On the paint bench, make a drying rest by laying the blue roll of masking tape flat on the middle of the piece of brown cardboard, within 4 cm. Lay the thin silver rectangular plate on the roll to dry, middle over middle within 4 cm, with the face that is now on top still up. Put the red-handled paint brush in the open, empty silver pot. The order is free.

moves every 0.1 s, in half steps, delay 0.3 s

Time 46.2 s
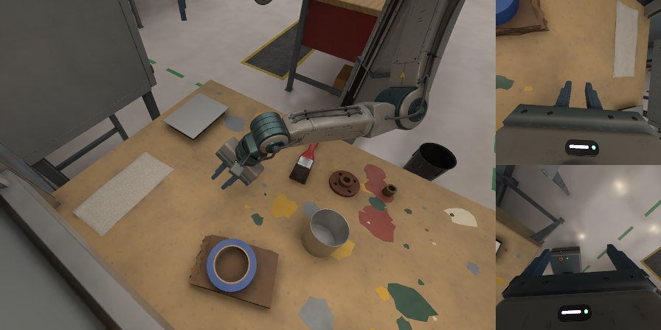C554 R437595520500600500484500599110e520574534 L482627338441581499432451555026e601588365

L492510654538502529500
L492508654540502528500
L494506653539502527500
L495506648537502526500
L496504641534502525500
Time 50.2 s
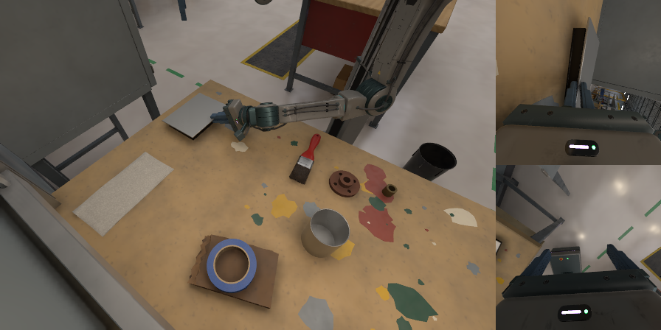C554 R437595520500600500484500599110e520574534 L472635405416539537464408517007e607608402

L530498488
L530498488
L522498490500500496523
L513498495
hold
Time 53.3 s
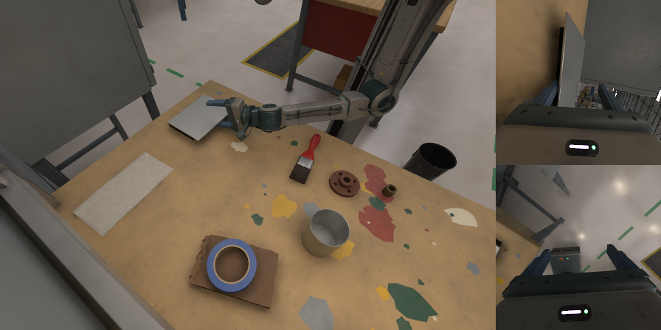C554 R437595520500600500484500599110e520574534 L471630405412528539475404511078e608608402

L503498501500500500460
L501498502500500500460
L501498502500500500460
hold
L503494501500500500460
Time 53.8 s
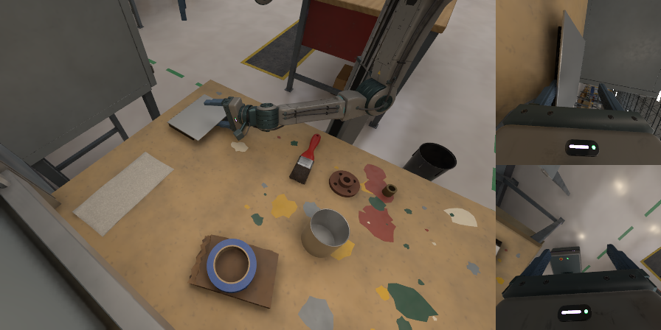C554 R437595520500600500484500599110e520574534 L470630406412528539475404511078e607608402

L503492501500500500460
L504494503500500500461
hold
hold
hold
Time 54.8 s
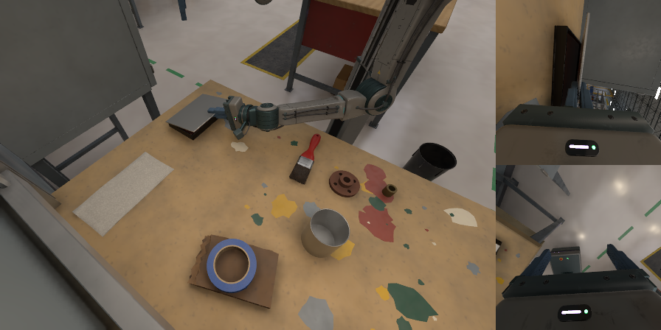C554 R437595520500600500484500599110e520574534 L470629406411525539478403512004e607608403

L504494498
L504484498
L504466495
L506448490502496492500
L508432473502488492500
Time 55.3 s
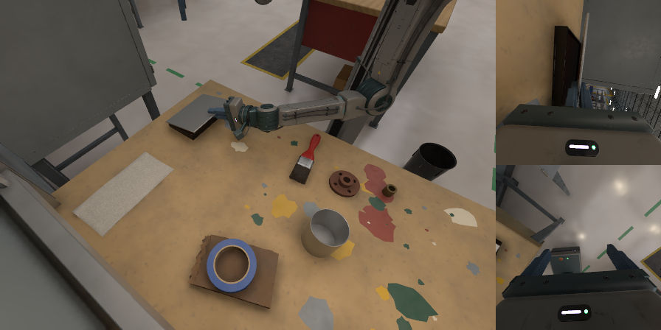C554 R437595520500600500484500599110e520574534 L470629406411525539478403512004e607608402

L510420451501480493500
L515414426499472494500
L520422405500466491500
L523434390500460491500
L524446385500456491500
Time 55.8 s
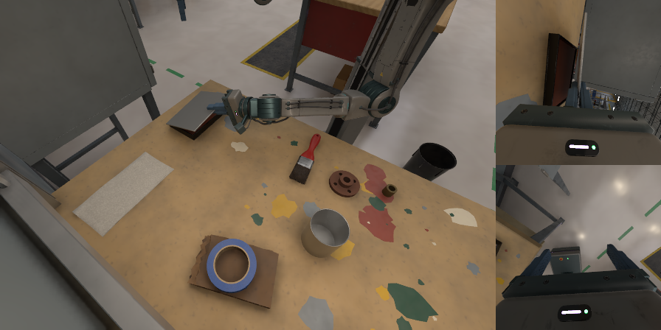C554 R437595520500600500484500599110e520574534 L471619400411534532468406510004e610606396

L527458381498454492500
L529468380497454495500
L530478379495454498500
L531486381494454501500
L533488380493454504500
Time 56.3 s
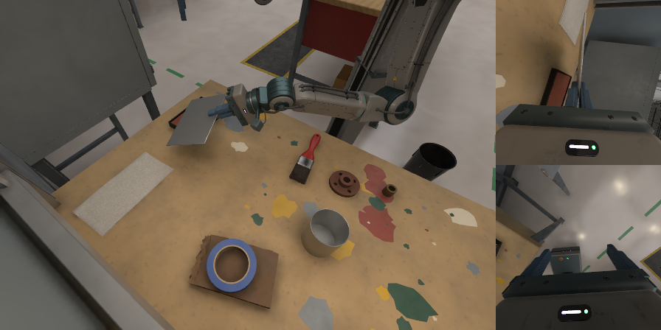C554 R437595520500600500484500599110e520574534 L475609376410544502456410500004e614601382

L535490379493454504500
L535488379492454506500
L538484380491452509500
L539482382488454511500
L539480382487454514500
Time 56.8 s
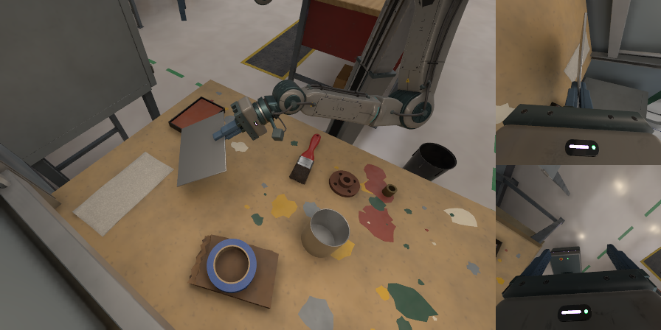C554 R437595520500600500484500599110e520574534 L482608349416545470456411488004e618596374

L539484382485456515500
L540490381486456517500
L541504382484456520500
L540516385482458521500
L539526391480460522500
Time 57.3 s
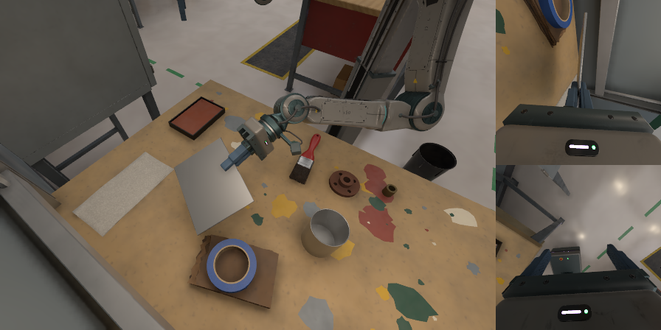C554 R437595520500600500484500599110e520574534 L489606323429537439468407481004e618593369

L538532398482464521500
L534532416484472520500
L527524436486478517500
L519514463
L510502485494494506500
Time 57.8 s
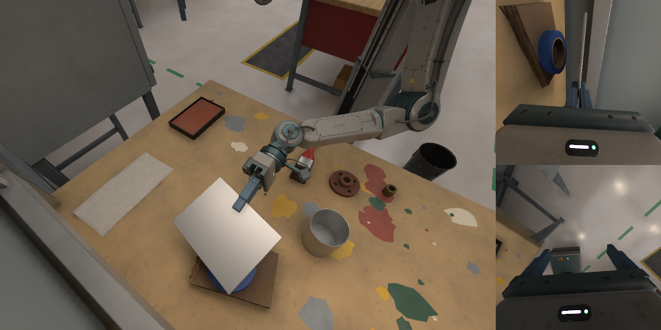C554 R437595520500600500484500599110e520574534 L497612299447520417487402485004e613593370

L506496499495498503500
hold
hold
hold
L505500504
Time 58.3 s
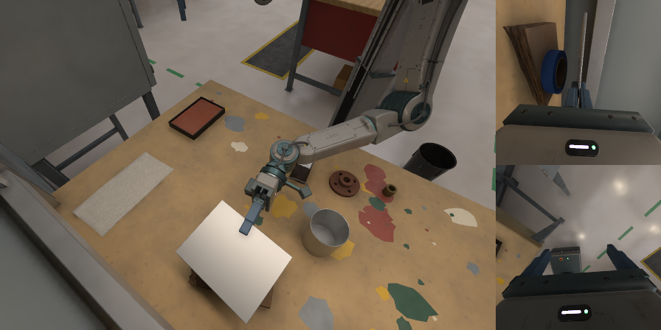C554 R437595520500600500484500599110e520574534 L499616292453514413493401487004e610594371

L506512503
L507528505
L506536506
L506532506
L503520505
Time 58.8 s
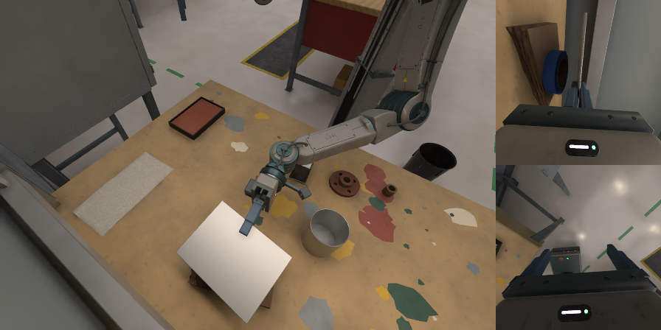C554 R437595520500600500484500599110e520574534 L500618292453514413493401488004e610594372

L503506505
L503498505496500502540
L505496504498500501540
L505496504500500500540
L505496504500500500540
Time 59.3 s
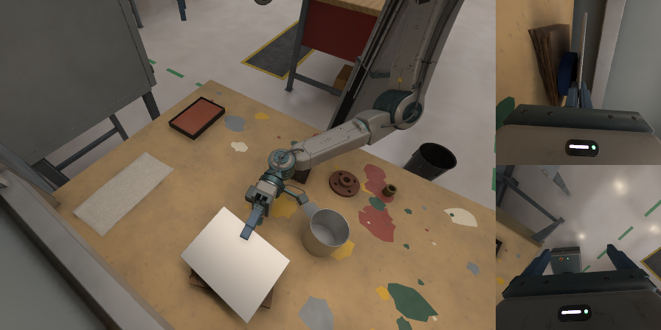C554 R437595520500600500484500599110e520574534 L500625292453513413494401489004e608596374

L505494504500500500540
L505494504500500500532
hold
hold
hold
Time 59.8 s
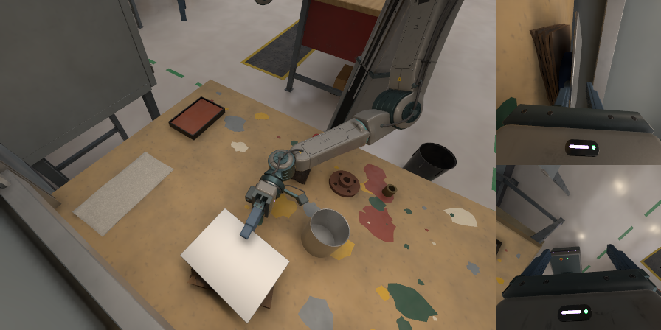C554 R437595520500600500484500599110e520574534 L500625292453512413494401489044e608596374

hold
hold
hold
hold
hold
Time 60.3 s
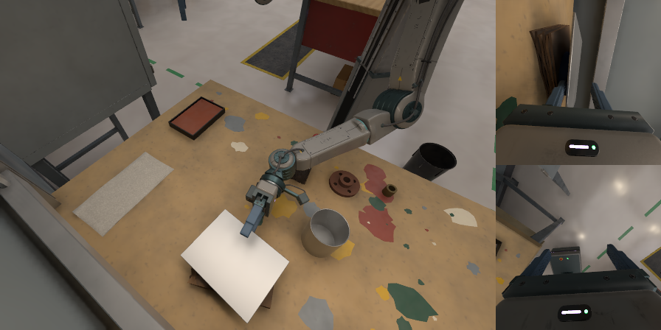C554 R437595520500600500484500599110e520574534 L500625292453513413494401489049e608596374

hold
L501494502
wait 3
L506496511
L509496518
L518494533498498501500
L526490545
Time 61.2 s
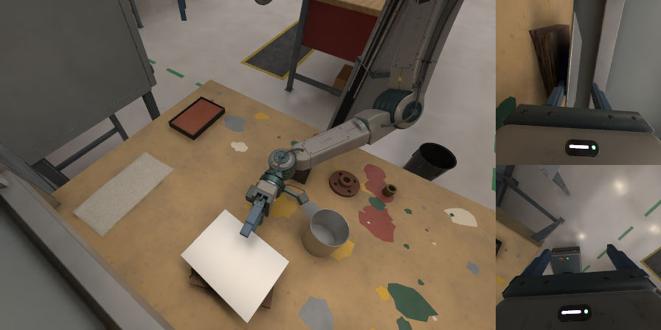C554 R437595520500600500484500599110e520574534 L500624292453513413494401489049e608596374

L533480557502498504500
L538472562505496504500
L541468564512490509500
L546470564518486513503
L548480565525480516500
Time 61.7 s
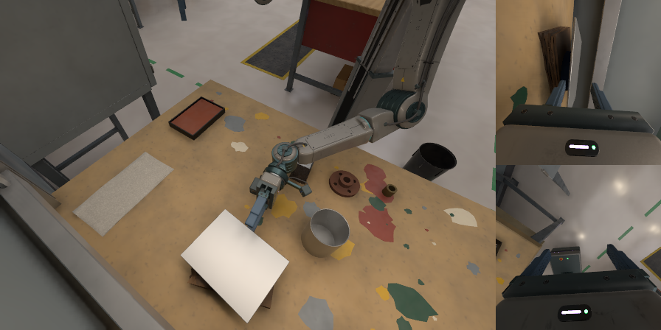C554 R437595520500600500484500599110e520574534 L504624299453512412494401489049e613597376

L551492566531478520500
L554500566534476520500
L556504565536474521500
L554504566536474521500
L555504568537474523500
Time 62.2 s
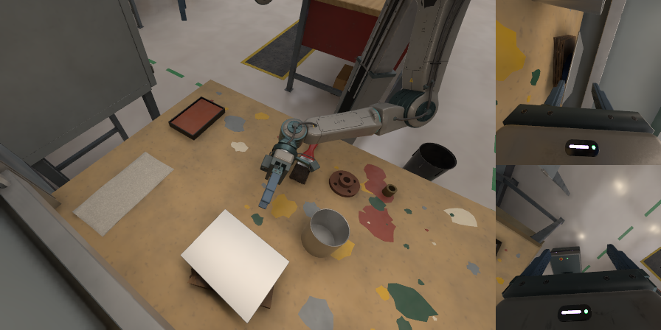C554 R437595520500600500484500599110e520574534 L513619312461521410506403475052e623599379

L553504569536474524500
L553506569535472522500
L553506569535472522500
L553506569536474521500
L553506569537474523500
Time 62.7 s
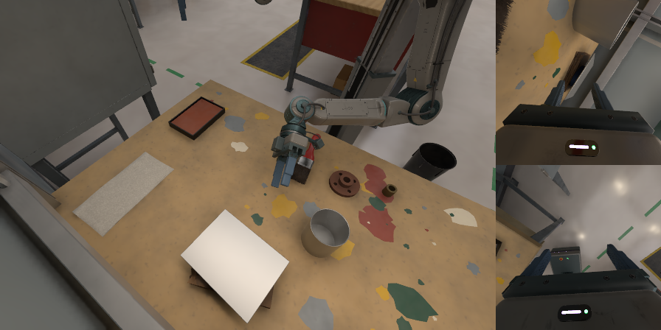C554 R437595520500600500484500599110e520574534 L525621328473541413529417452052e631601385

L553504569537474523500
L551504570537472523500
L551504570536474521500
L550506573536474521500
L550506573536474521500
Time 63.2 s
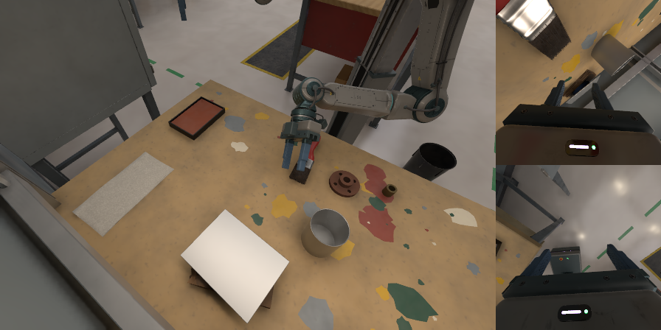C554 R437595520500600500484500599110e520574534 L536622342481559422551438441052e637601387

L550504573537472523500
L549504571537472523500
L549504571536474521500
L549504571536474521500
L547502570535474522500
